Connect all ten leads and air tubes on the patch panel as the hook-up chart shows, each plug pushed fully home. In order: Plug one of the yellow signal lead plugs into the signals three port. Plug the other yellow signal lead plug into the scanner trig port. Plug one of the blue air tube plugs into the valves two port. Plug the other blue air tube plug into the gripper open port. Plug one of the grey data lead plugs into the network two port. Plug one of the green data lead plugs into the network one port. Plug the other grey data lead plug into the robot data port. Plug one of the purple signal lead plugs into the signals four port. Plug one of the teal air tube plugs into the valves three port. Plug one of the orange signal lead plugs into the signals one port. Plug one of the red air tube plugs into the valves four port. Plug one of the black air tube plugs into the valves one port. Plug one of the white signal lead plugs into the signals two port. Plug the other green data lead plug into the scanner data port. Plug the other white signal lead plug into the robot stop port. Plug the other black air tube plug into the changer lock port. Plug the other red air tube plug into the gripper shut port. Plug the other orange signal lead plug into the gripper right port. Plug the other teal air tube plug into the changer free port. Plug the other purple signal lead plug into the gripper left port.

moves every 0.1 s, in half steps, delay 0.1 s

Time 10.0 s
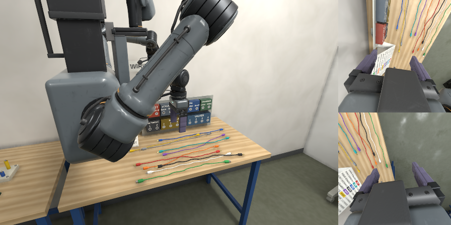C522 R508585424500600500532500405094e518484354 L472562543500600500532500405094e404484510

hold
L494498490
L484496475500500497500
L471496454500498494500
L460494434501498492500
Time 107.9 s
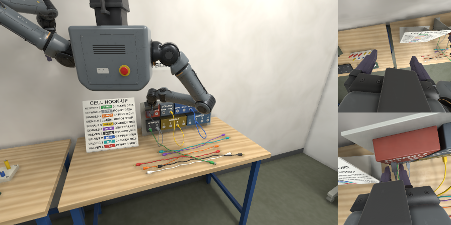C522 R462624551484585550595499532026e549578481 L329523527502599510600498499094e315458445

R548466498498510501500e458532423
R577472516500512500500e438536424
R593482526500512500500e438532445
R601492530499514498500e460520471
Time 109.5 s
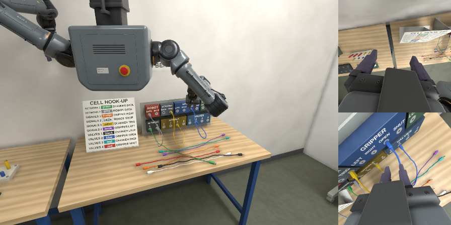C522 R546615559510585551598500480026e556569451 L328523527502599510600498499094e315458445

R605512487500526500500
R603518489502526499497
R602530490500528500500
R599540492500528500500
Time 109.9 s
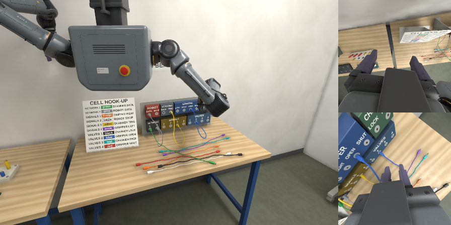C522 R569619556520585548592500461026e556568447 L328523527502599510600498499094e315458445

R595548498500528497500
R588558499500528497500
R579568504500528500500
R570576509500530500500
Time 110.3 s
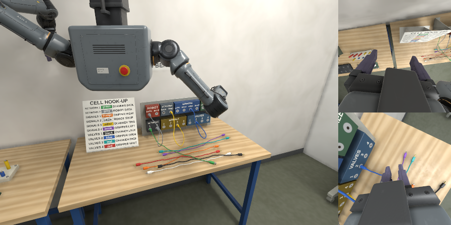C522 R590630556530585543582500442023e555569449 L329523527502599510600498499094e315458445

R564582514500530497500
R557586517500530497500
R547586518500530500500e495518562
R534580518500526500500
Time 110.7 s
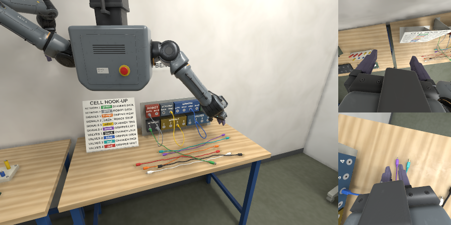C522 R604649559539585535566500425023e553574459 L328523527502599510600498499094e316458445

R522564513500520497500
R509546508500514497500
R501524504500506500500
R498508504
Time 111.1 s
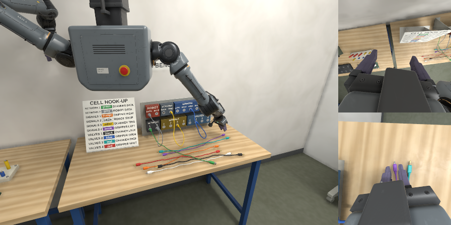C522 R609661561544585529555500417023e551577470 L328523527502599510600498499094e316458445

hold
hold
hold
hold
R501528502500508500500
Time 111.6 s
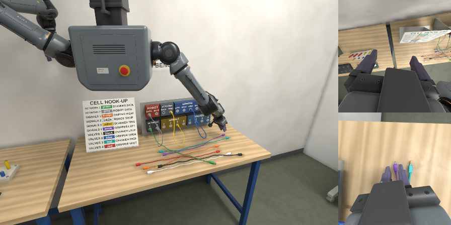C522 R609662562544585529555500417023e551577471 L328523527502599510600498499094e316458445

R503552503502514499500
R498552504
R500540503499504498500
R503524500
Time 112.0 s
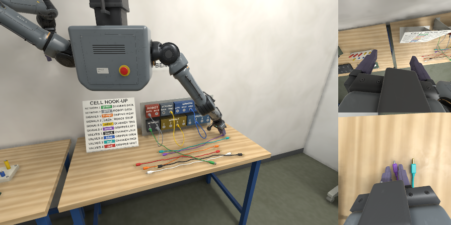C522 R609671562546585527550500413023e548579477 L328523527502599510600498499094e316458445

R498512501500500500500
hold
R500504497
R500504497500500500477
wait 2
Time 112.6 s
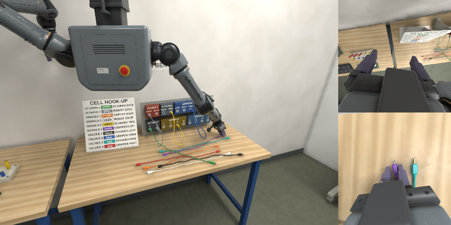C522 R609674563546585526549500413023e547580480 L328523527502599510600498499094e315458445

hold
hold
hold
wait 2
Re511492504
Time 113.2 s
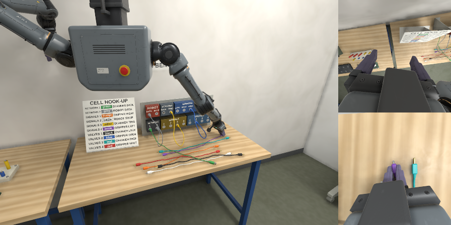C522 R609674562546585526549500413013e547580480 L329523527502599510600498499094e315458445

R500504500e525482505
Re532476507
Re532472510
Re529472512
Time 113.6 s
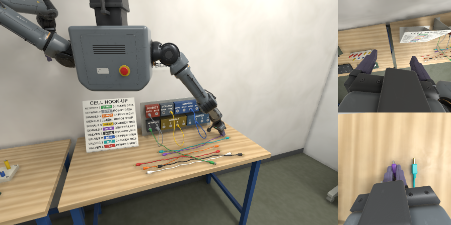C522 R609674562546585526549500413013e552576480 L329523527502599510600498499094e316458445

Re527472514
Re527472516
Re524472519
Re520474520
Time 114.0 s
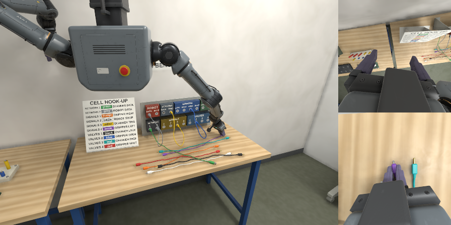C522 R609674562546585526549500413013e558570483 L329523527502599510600498499094e316458445

Re517476523
Re515476521
R498502501e514476522
Re511478525
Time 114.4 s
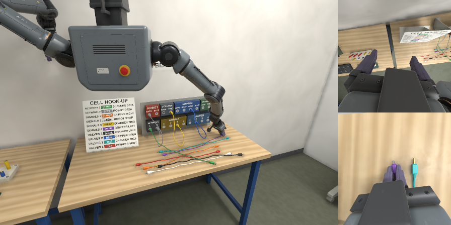C522 R609674562546585526550500413013e563564487 L329523527502599510600498499094e316458445

Re511478525
Re509480523
R500502500
hold
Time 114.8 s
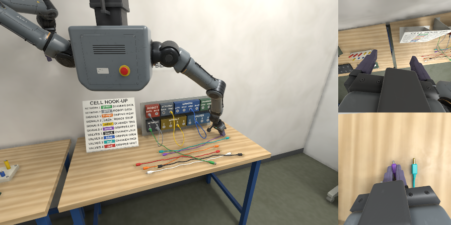C522 R609674562546585526549500413013e565559492 L329523527502599510600498499094e316458445

hold
R503486497500492500500
R508470494500484500500
R517466480500474500500e535454473
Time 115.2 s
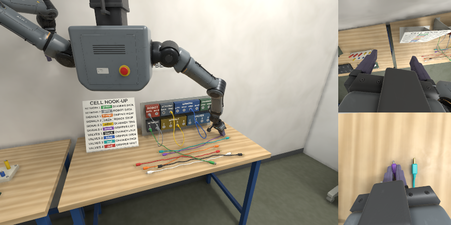C522 R609673562545585527552500414013e567558491 L328523527502599510600498499094e316458445

R516474466500466500500e535450467
R505478451500464500500
R489478438500464500500
R469470429499466498500
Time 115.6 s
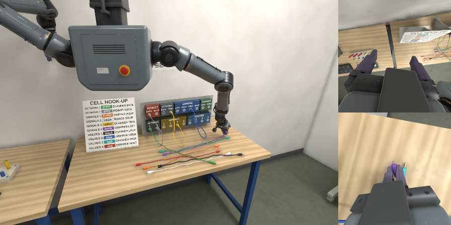C522 R612666555538585537570499428013e574547484 L329523527502599510600498499094e315458445

R451462424497468497500
R438456427496472495500
R429456432496474495500
R424456438499478496500
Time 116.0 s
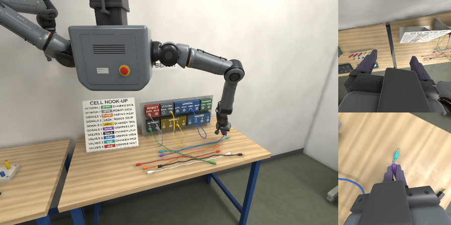C522 R602658538531585543585496448013e581530475 L329523527502599510600498499094e315458445

R420458442498478494500
R415458449496478493500
R411460457498478494500
R408462466499478493500
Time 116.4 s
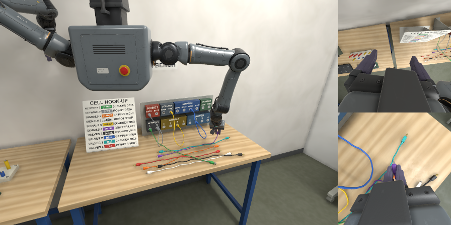C522 R584648525527585546593491463013e583517473 L329523527502599510600498499094e315458445

R403462475498476491500
R403458493499472490500
R405454512499470490500
R415450536499468490500
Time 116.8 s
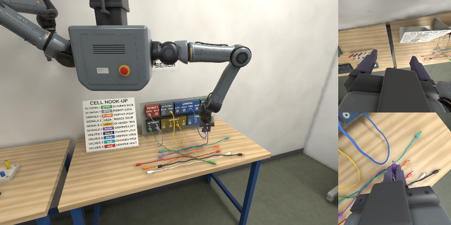C522 R563639519523584550597484482013e583513472 L328523527502599510600498499094e315458445

R428446561499468490500
R447448579501470492500
R463456592500470494500
R471474598499472496500
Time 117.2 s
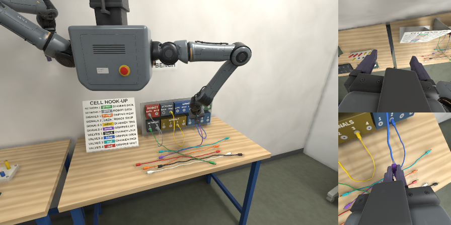C522 R547627531517582554597477505013e583511473 L328523527502599510600498499094e315458445

R475496600500476497500
R473532591502482499500
R474562577500488500500
R471580561500492500500
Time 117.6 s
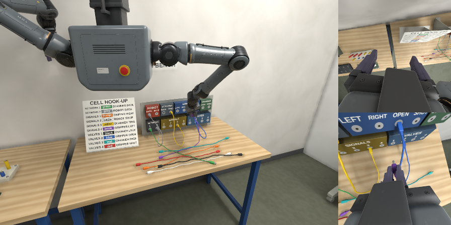C522 R542625550509582557594474521013e583519476 L329523527502599510600498499094e315458445

R473590549500494500500e471604525
R474594543500496500500e465596527
R477586541500496500500
R481566537500496500500
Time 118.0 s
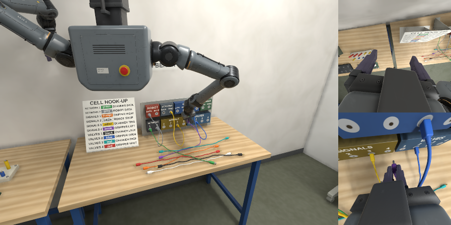C522 R535646565506582557593474528013e577543481 L329523527502599510600498499094e316458445

R488542529500494500500
R494520518
R501508507
hold
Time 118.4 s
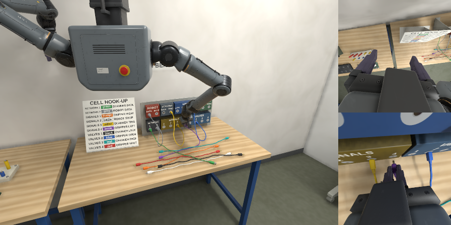C522 R532657571503582557592474531013e571553484 L328523527502599510600498499094e315458445

hold
R499500498
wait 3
R498498507
R495498512499500498500
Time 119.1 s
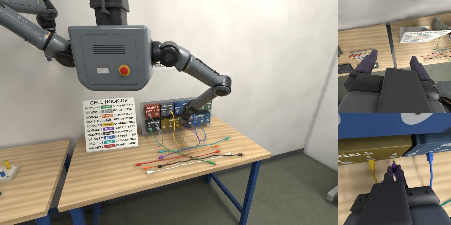C522 R532657571503582557592474531013e571553484 L328523527502599510600498499094e315458445

R495498515
R496500514
R496500517
R490500519
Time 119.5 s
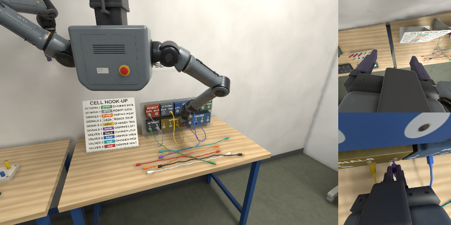C522 R531657574504582557591474531013e570555486 L329523527502599510600498499094e315458445

R490500522
R488500526
R489498525498500501500
R491498518496500498500
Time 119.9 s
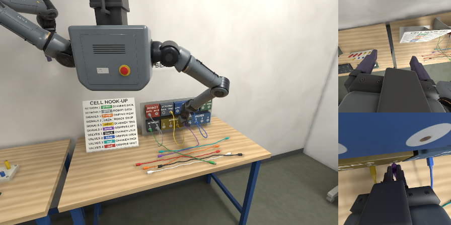C522 R530657576505583556591474531013e569556487 L329524527502599510600498499094e315458445

R491498518
R493498516
R495500507505498503500
R499500496507498505500
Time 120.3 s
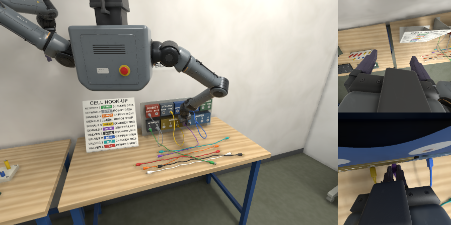C522 R530657576506584554591473531013e568556488 L329524527502599510600498499094e315458445

R499500493505498503500
hold
hold
R498500494500500500511
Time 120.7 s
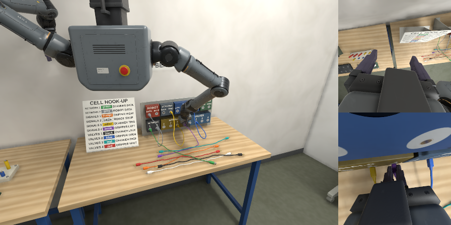C522 R530657576504582557591473531013e569556487 L328523527502599510600498500094e315458445

hold
hold
hold
hold
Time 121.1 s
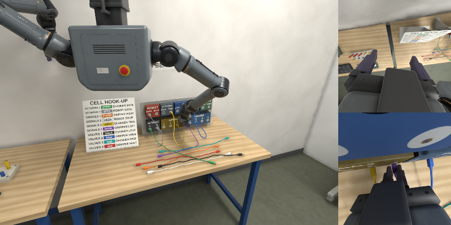C522 R530657576505582557591473531022e569556486 L328523527502599510600498500094e315458445

R501498502
R500496500
R498482488
R499464477
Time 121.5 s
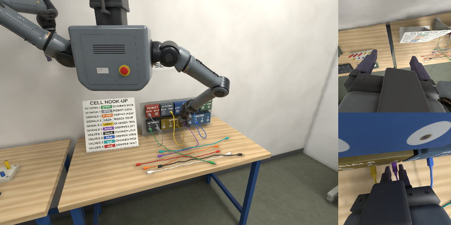C522 R530656575505582557591473531024e569555486 L328523527502599510600498499094e315458445

R508440475500506500500
R516418479500512500500
R523406483500514500500
R528404487498514501500
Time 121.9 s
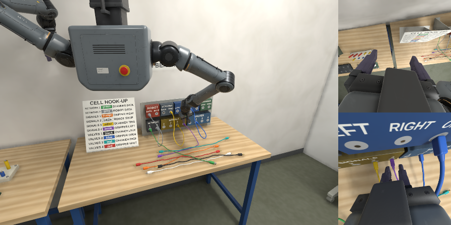C522 R532643570507582557593473527024e575546483 L328523527502599510600498499094e315458445

R532404488498514501500
R536404490500516500500
R542408488500518500500
R548414483500520503500
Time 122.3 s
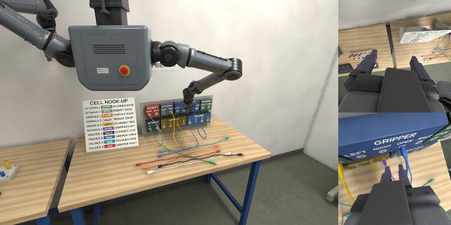C522 R539622567513582556595474516024e581528480 L329523527502599510600498499094e315458445

R561438477500526506500
R570468472499532508500
R573506469501534510500
R576536469501534510500
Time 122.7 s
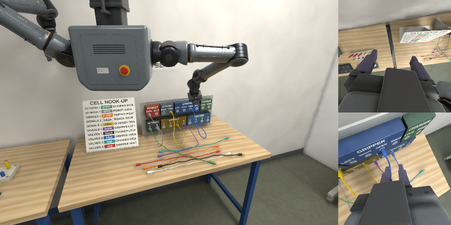C522 R552608562520583552597478497024e583511476 L329523527502599510600498499094e315458445

R580546471502532512500
R583546474503532513500
R584546478505532512500
R584550481505532512500
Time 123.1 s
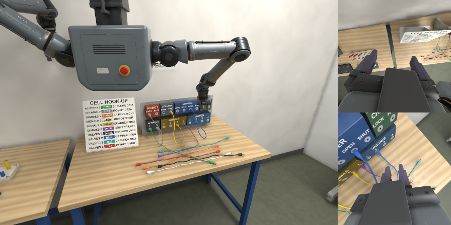C522 R569617556526584548595487472024e583506475 L329523527502599510600498499094e315458445

R582556485505534512500
R579562485505534509500
R573570488505532506500
R571574487504532505500
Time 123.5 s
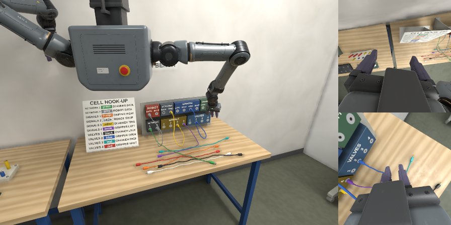C522 R588630553530585544586496448024e583512475 L329523527502599510600498499094e315458445

R566576488503532503500
R566578491501532502500
R563578491500532500500e484574521
R555574490500530500500e480574522
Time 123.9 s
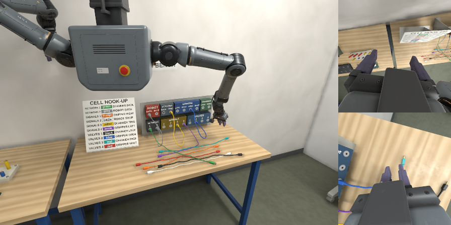C522 R604647550538585537570500429024e582527477 L329523527502599510600498499094e315458445

R536560496502522499500e480564520
R517546496499514498500e482546513
R507524502499508498500
R503510500
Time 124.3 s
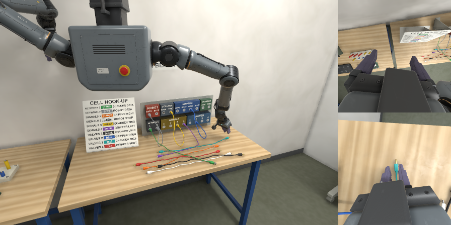C522 R612661549544585530557500418024e577541481 L328523527502599510600498499094e316458445

R502502499500502500500
hold
hold
hold
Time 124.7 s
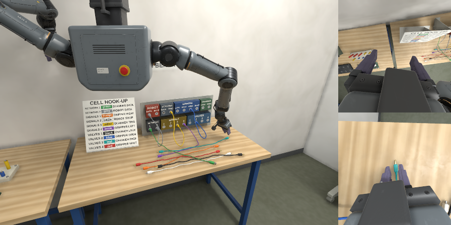C522 R613662549544585529555500417024e577542482 L328523527502599510600498499094e315458445

R500526500500508500500
R500550500500516500500
R496554501500512500500
R500540500
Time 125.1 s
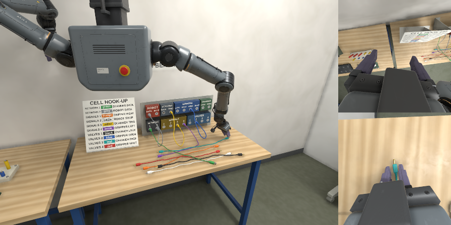C522 R613669549546585526549500413024e574548484 L328523527502599510600498499094e315458445

R503524500502502499500
R500512500
R498506501
hold
